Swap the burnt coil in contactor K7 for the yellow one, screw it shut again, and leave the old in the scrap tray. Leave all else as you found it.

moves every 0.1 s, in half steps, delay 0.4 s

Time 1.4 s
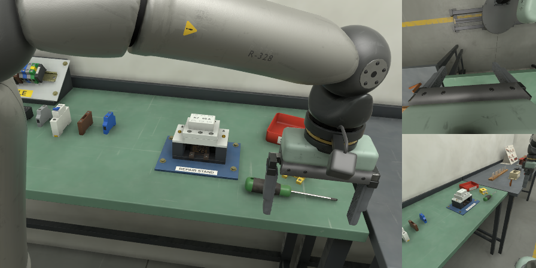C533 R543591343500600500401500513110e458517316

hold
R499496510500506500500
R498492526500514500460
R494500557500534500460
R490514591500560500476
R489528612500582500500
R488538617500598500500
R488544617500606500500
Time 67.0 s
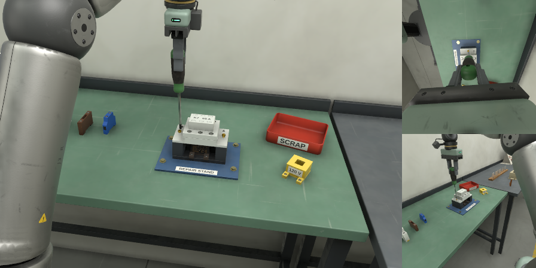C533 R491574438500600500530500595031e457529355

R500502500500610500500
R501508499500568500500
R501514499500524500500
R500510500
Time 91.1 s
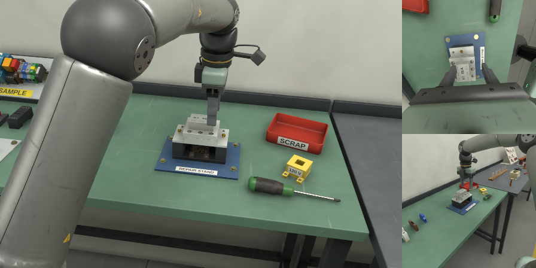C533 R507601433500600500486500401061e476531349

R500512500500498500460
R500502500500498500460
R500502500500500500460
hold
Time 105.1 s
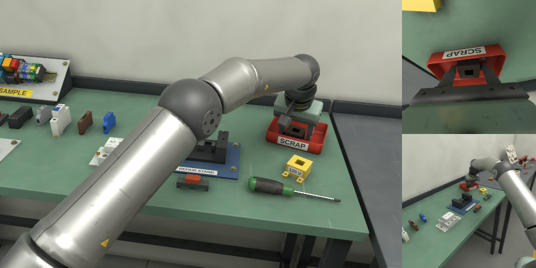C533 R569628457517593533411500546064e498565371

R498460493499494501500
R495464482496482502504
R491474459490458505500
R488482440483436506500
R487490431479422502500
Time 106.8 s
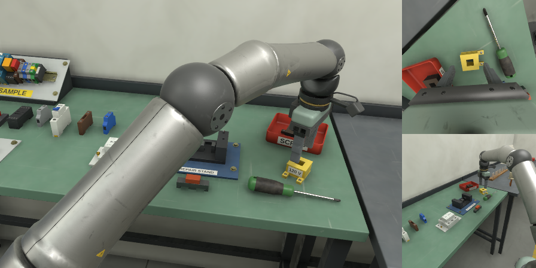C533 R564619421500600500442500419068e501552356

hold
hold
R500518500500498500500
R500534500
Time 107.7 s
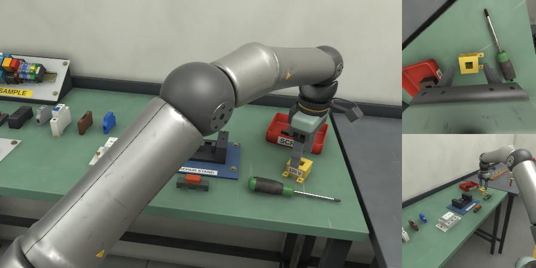C533 R564624421500600500443500418068e501553356

hold
R500500500500500500460
R500500500500500500460
R500500500500500500460
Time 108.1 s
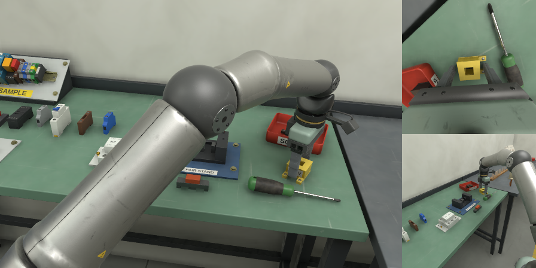C533 R564629421500600500443500418068e502554357

R500500500500500500490
R500500500500500500490
R500500500500500500490
hold
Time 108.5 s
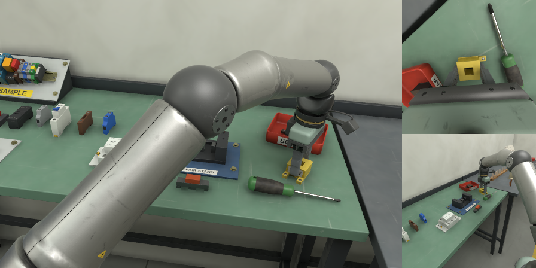C533 R564629421500600500443500418047e502554357

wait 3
R496482502500498500500
R489464503500496500500
R462446509500490500500
R436438517500484500500
R410444524500480500500
R399458527500476500500
R392470529500474500500
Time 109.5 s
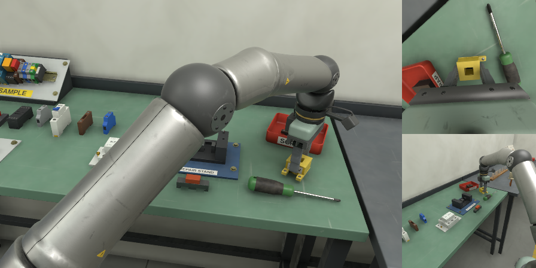C533 R562625421500600500444500417047e499550356

R389476529499472501500
R389486529499472501500
R389494529500474500500
R394506527500478500500
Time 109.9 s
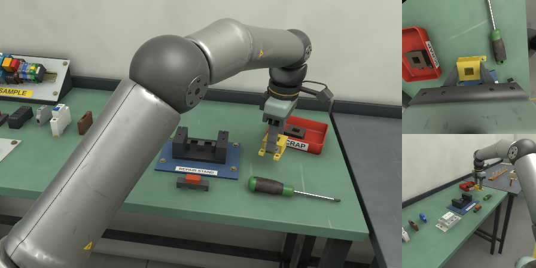C533 R542614426500600500459501409047e487540353

R405518524500482500500
R433526517501486501500
R464526510501492501500
R487520505
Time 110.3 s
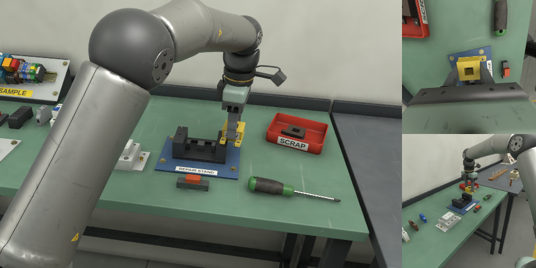C533 R517611432500600500478500402047e477534353

hold
hold
R500498500
hold
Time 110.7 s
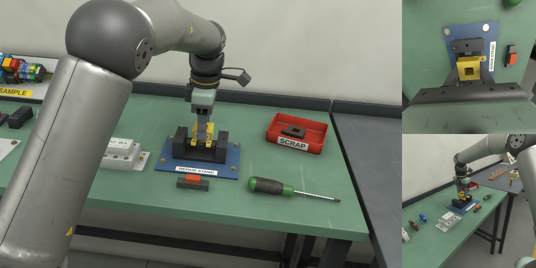C533 R505617436500600500487500401047e475533354

hold
R501502499
R500504497
R500508497
R499510499
R500510500
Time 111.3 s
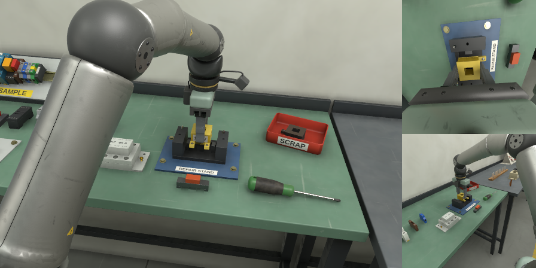C533 R504618436500600500487500401047e475533354

R500510500
R500510500
R500510500
R500510500
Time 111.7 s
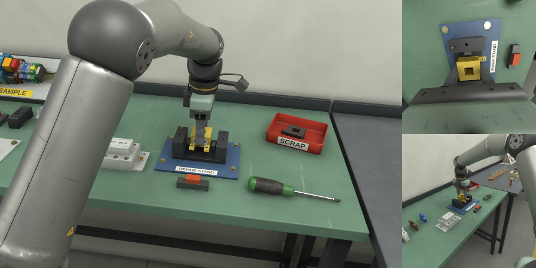C533 R504620435500600501487500401047e475534354

R500510500
R500510500
R500510500
R500510500
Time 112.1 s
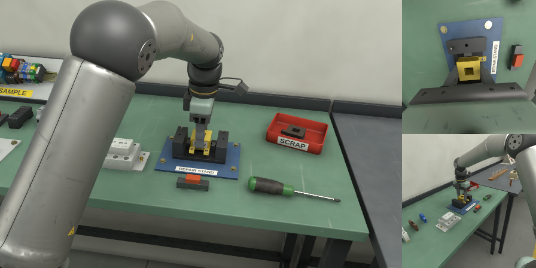C533 R504622435500600500487500401047e476534354

R500506500
R500504500500500500521
hold
hold
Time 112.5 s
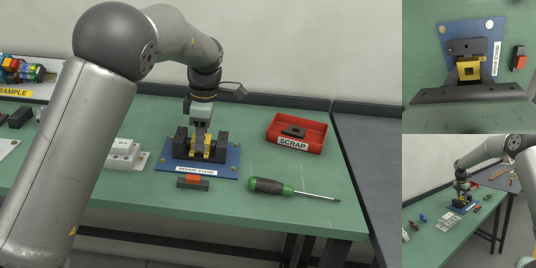C533 R504625435500600500487500401047e476535355

hold
hold
hold
R500486500
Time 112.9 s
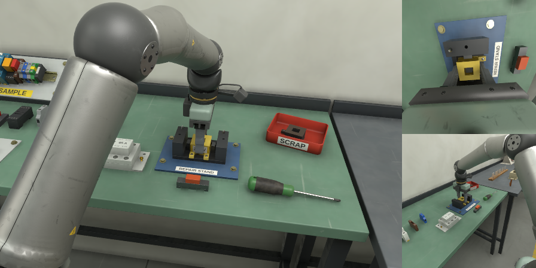C533 R504625435500600500487500401068e476535355

R500470497
R498466485
R494470465500500500472
R490478434
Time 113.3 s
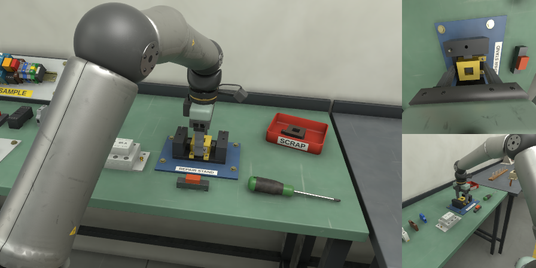C533 R504624435500600500487500401068e476535355

R488486407
R486494394
R486502400
R487508426
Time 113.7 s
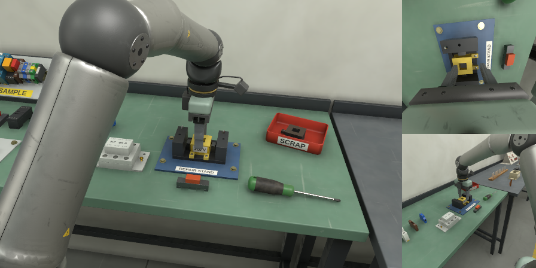C533 R503618427500600501487501401040e472529347

R492512452
R496510478
hold
R500502500
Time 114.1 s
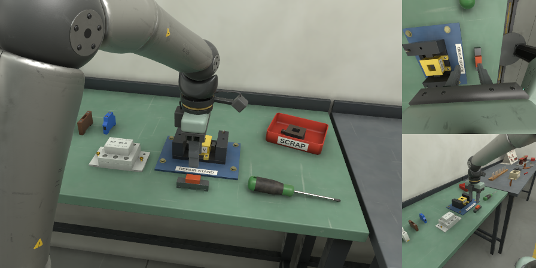C533 R500618407500600501487501401040e464521333

hold
hold
hold
R501516499
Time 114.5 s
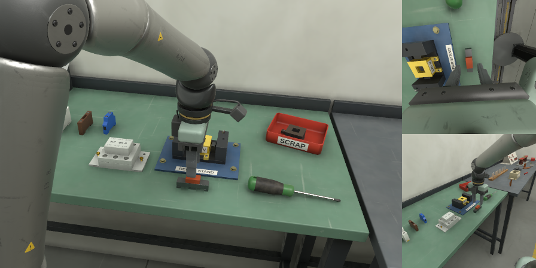C533 R500619404500600501487501401040e463521331

R503534500
R503544500
R500542500
R500530500
R500514500
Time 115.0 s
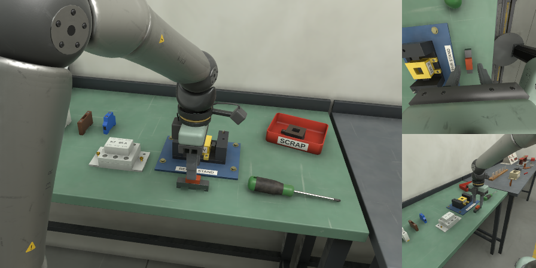C533 R500623404500600500487500401040e464521333

hold
hold
R500500500499500499460
hold
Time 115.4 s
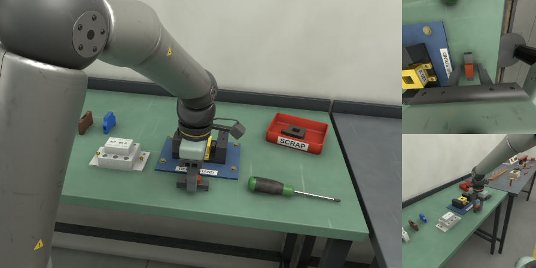C533 R500630404500600500487500401040e466522335

R500500500500500500500
hold
hold
hold
R502476507
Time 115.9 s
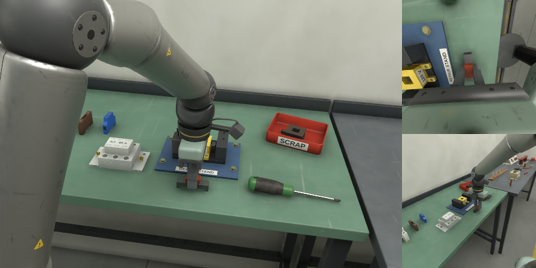C533 R500630404500600500487500401017e466522335

R504450520
R508430553
R511428589
R513442613
R516464615
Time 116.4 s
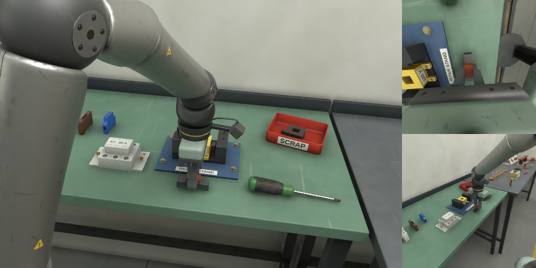C533 R501626405500600500487500401018e465522335

R512492590
R507512558
R503512527
hold
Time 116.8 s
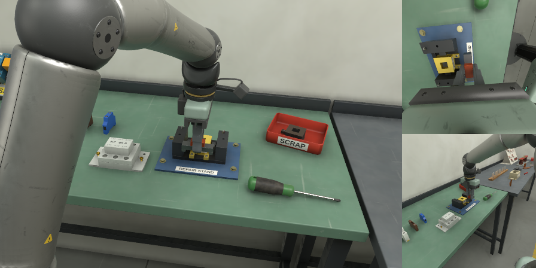C533 R503613425500600500487500401018e471529347

hold
R500500500
hold
hold
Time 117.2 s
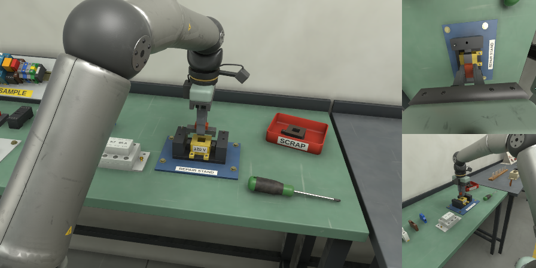C533 R504614436500600500487500401018e474533353

hold
R501500499
R501504499
R501508499
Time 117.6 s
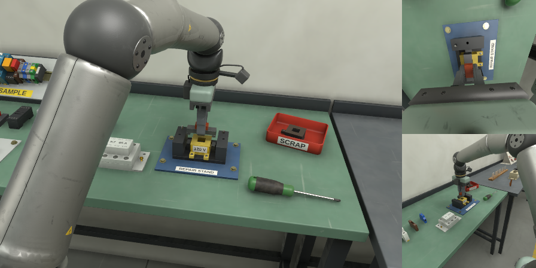C533 R504614436500600500487500401018e474533353

R501510499
R500510500
R499510499
R499512499
R500510500e510502498
